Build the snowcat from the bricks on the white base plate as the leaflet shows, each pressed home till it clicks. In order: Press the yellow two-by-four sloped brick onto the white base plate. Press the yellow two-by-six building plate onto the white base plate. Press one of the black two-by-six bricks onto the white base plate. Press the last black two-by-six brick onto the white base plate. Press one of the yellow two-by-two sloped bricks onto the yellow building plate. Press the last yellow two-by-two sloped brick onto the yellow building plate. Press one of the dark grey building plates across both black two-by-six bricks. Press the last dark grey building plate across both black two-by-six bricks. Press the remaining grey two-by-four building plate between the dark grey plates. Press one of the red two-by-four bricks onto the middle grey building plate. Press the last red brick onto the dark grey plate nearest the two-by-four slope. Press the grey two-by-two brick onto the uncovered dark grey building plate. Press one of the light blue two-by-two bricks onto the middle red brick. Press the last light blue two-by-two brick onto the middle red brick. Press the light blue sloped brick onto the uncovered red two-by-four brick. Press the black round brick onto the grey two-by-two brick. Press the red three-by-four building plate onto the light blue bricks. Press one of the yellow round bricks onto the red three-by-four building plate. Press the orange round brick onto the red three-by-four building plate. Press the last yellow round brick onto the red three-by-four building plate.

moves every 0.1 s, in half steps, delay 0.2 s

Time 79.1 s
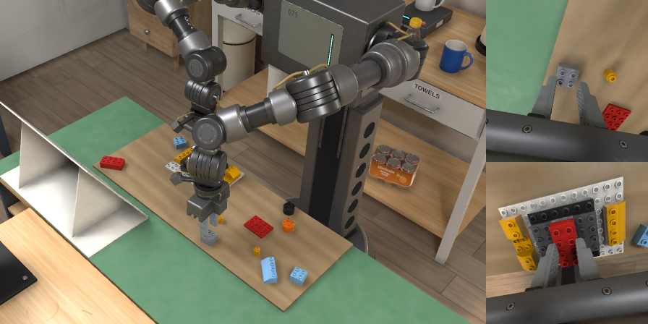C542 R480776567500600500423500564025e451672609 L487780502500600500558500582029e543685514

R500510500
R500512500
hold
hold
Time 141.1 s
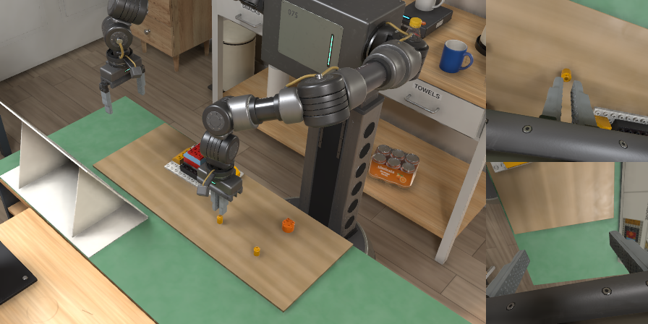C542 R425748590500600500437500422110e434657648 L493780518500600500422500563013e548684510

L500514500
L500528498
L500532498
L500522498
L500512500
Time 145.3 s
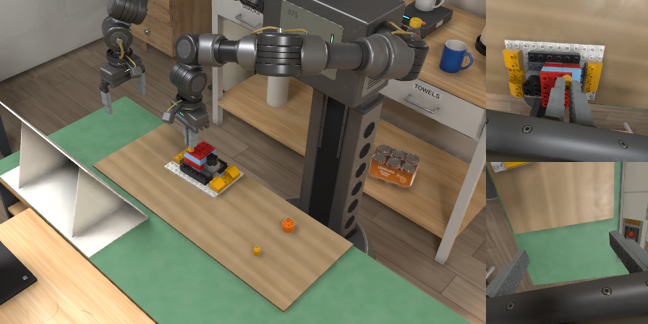C542 R425748590500600500437500422110e434657648 L471765566500600500434500575008e525677543

hold
L500504500
L500498500
hold
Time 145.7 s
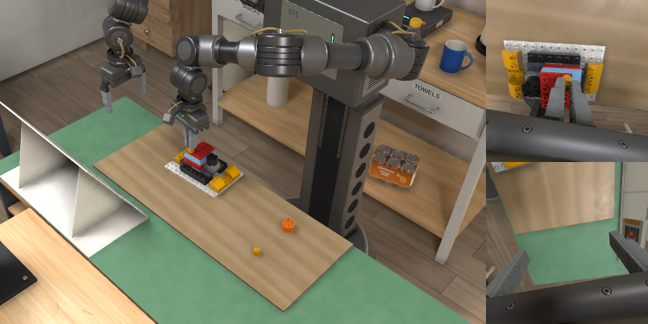C542 R425747590500600500437500422110e434657648 L471766566499600500434500575008e525677543

hold
hold
L500498502500500500510
L500498500500500500505
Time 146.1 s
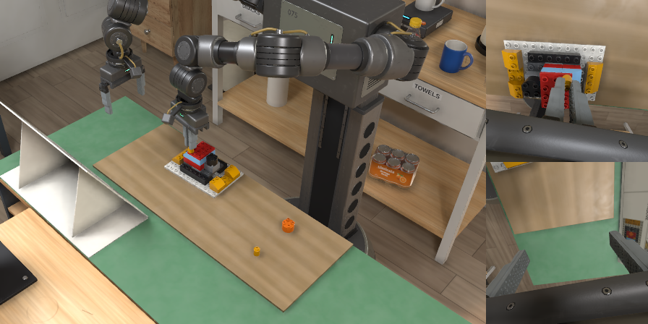C542 R425748590500600500437500422110e434657648 L471766566500600500434500575008e525677543

L500498500
hold
L502496502
L502478500
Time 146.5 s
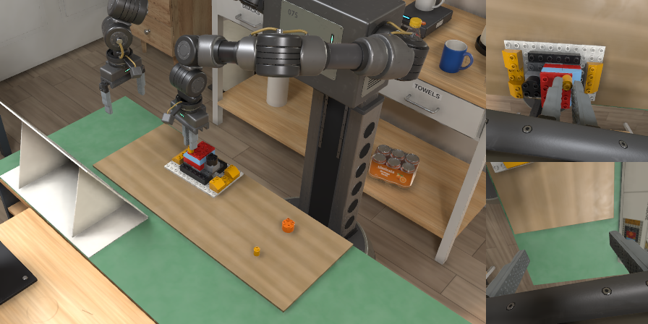C542 R425748590500600500437500422110e434657648 L471766566500600500434500575013e525677543

L505462495
L528464477
L555478456500498500516e542470440
L580500437
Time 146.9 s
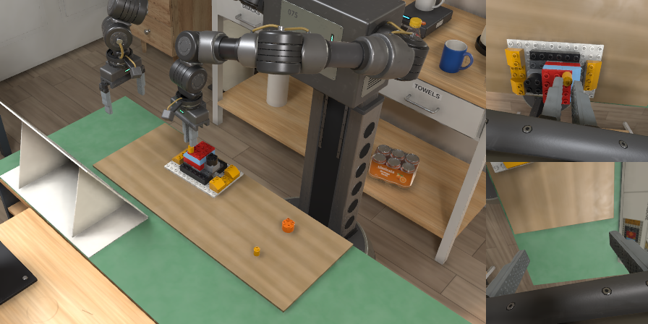C542 R424748590500600500437500422110e434657648 L472761566500600500434500575013e527673540

L594514424502496498500
L598524422
L596526422500498500500
L596528424500498500500
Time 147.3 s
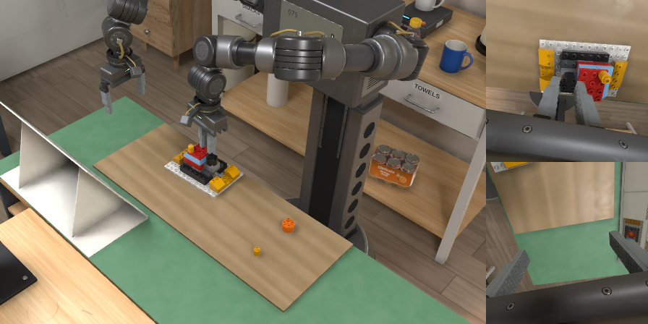C542 R425748590500600500437500422110e434657648 L488761553500600500433500574029e540672522

L598528424
L600528423500496498500
L598528424e590510437
L598530424e595512442
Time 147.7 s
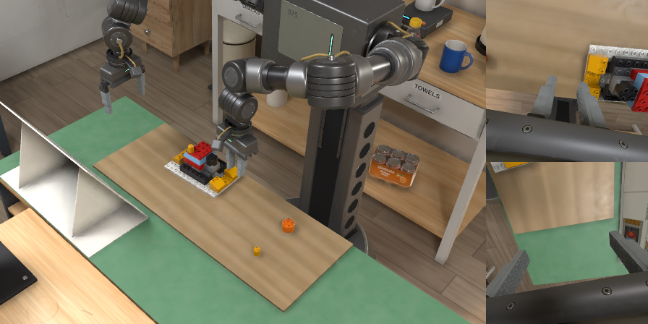C542 R425748590500600500437500422110e434657648 L508767537499600500432500573029e558675505

L593528427500498500500e598516448
L582528437500496500500e590520458
L569526445e576518468
L552526460500498498500
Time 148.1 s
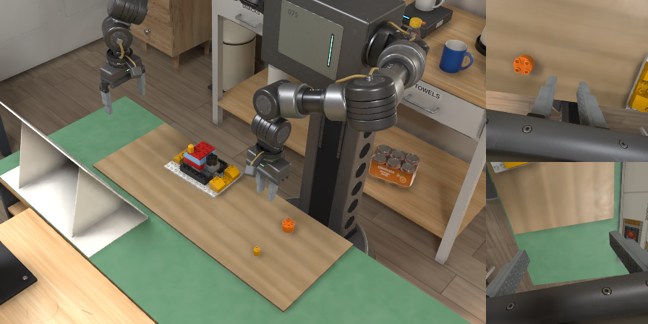C542 R425748590500600500437500422110e434657648 L527773522500600500430500572029e578678494

L536524471500498498500
L522520484
L510516490500498500500
hold
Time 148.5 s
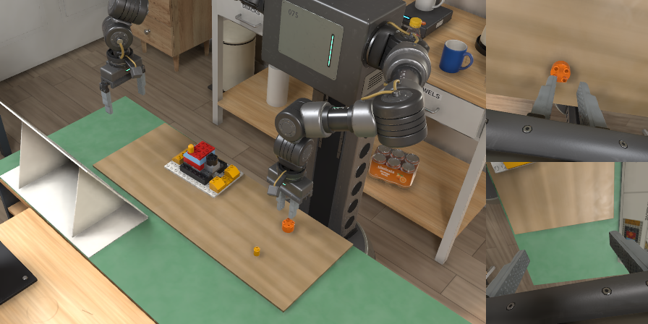C542 R425748590500600500437500422110e434657648 L537778515500600500429500571029e586682491

hold
hold
hold
hold
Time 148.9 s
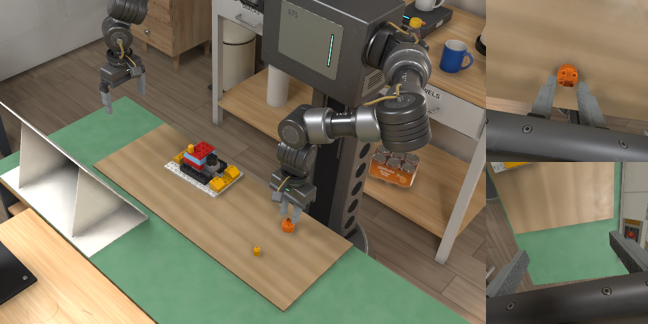C542 R425748590500600500437500422110e434657648 L538779514500600500429500570029e587683491

L498514500
L498528500
L500532500
L500524498
L500512500
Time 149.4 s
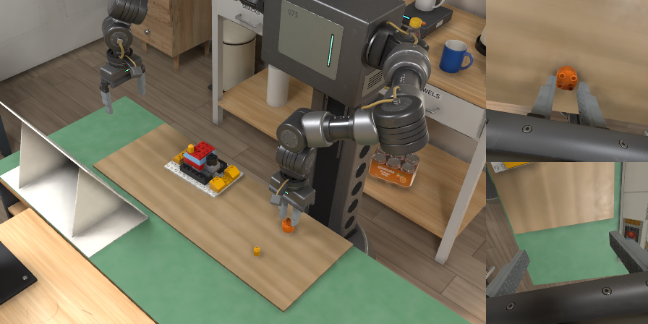C542 R425748590500600500437500422110e434657648 L537784514500600500429500570029e586686491

hold
L500500500500502500471
hold
hold
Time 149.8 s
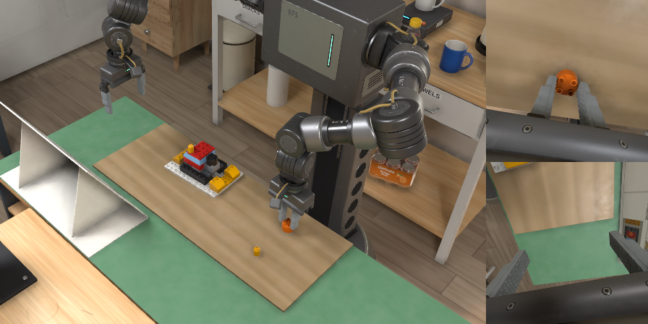C542 R425748590500600500437500422110e434657648 L537785514500600500429500570029e585687490

hold
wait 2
L500482502
L498462502
L486444513498498500500
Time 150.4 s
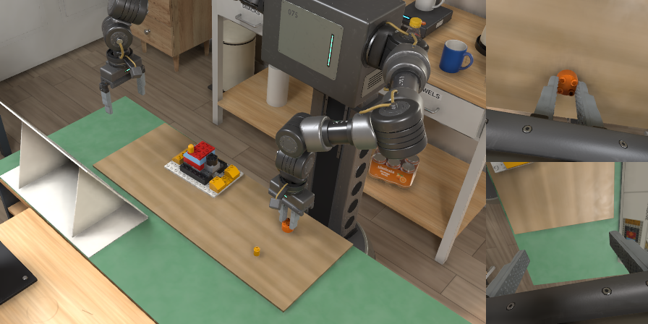C542 R425748590500600500437500422110e434657648 L537784514500600500429500571025e586686490

L470440528
L450446550500498500500e446456526
L430458565502496500500e421466536
L421466573e412472542
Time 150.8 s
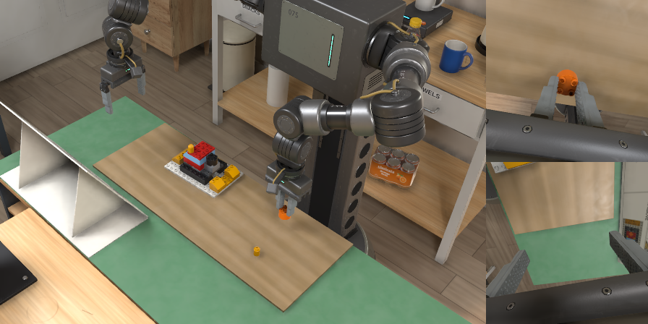C542 R425747590500600500437500422110e434657648 L532773519500600500428500570025e581678493

L420470575500496500500
L418470575500496500500
L422472575500496500500
L420472575500496502500
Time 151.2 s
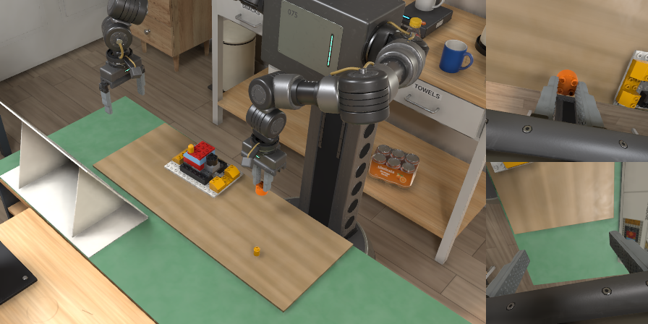C542 R425748590500600500437500422110e434657648 L516767534500600500426500567025e562674503

L420474575500496502500
L420474575
L420472575500496500500e429478580
L420474577500496500500e433464593
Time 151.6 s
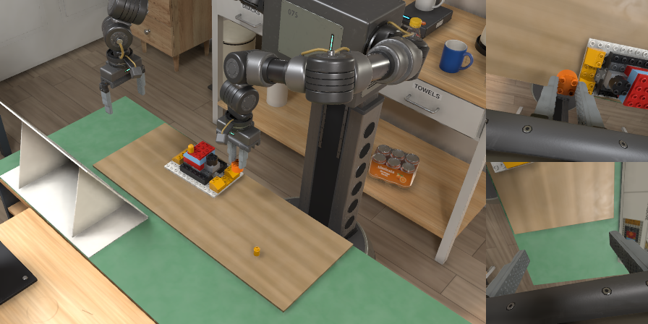C542 R425748590500600500437500422110e434657648 L499761549500600500425500566025e546671516

L420478575500496500500e437472594
L428490566500496502500e445494581
L444504551e458510560
L470524528500498502500
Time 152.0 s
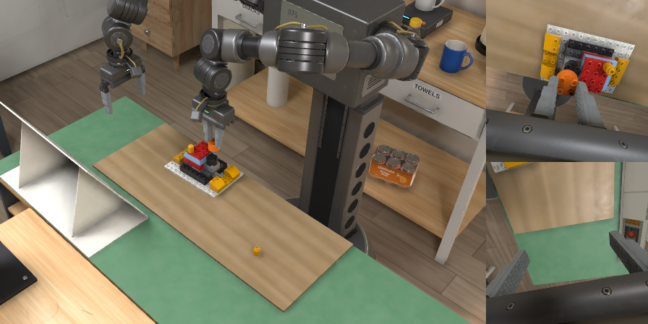C542 R425747590500600500437500422110e434657648 L483757564501600500423501563025e533667534

L490534510
L500530500
L502520498
hold
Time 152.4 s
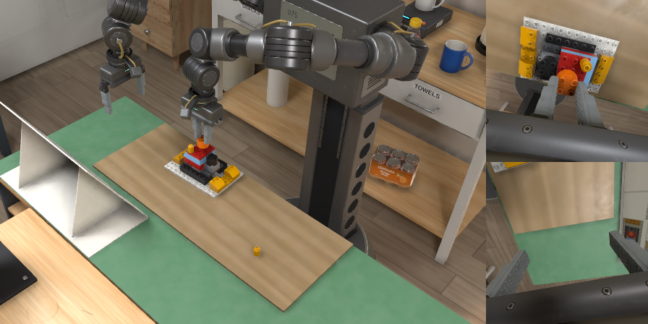C542 R425748590500600500437500422110e434657648 L479762567500600500422500563025e530671538

hold
hold
L500500500
hold
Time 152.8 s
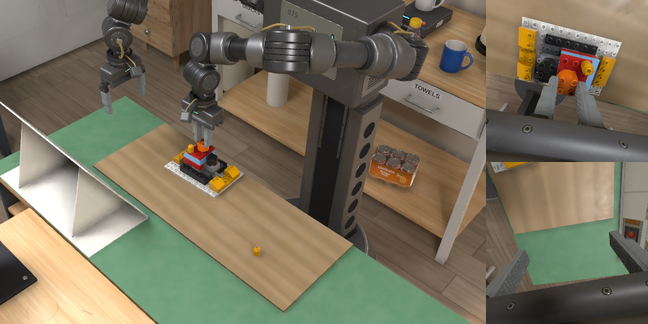C542 R425748590500600500437500422110e434657648 L479764567500600500422500563025e529672538

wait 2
L500504500
L500506498
L502510498
L500510500
L500514502
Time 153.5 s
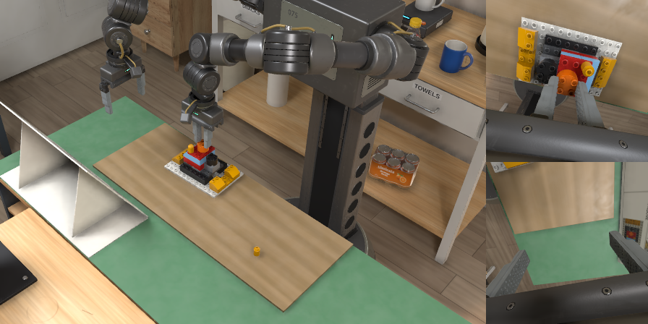C542 R425748590500600500437500422110e434657648 L479765567500600500422500563025e529673537

L500520502
hold
hold
L500508500
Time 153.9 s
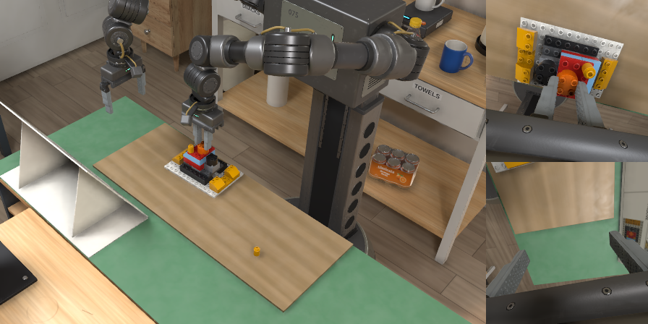C542 R425747590500600500437500422110e434657648 L479766567499600500422500563025e529674537

L500500500
hold
hold
L500498502
hold
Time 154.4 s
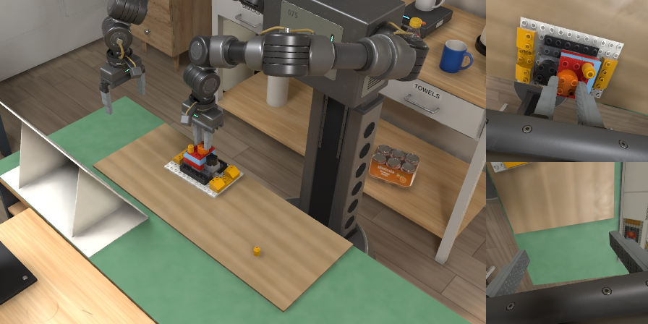C542 R425748590500600500437500422110e434657648 L479766567500600500422500563025e529674537

hold
L500498500500500500510
L500498500500500500504
hold
L502500500
L502500500
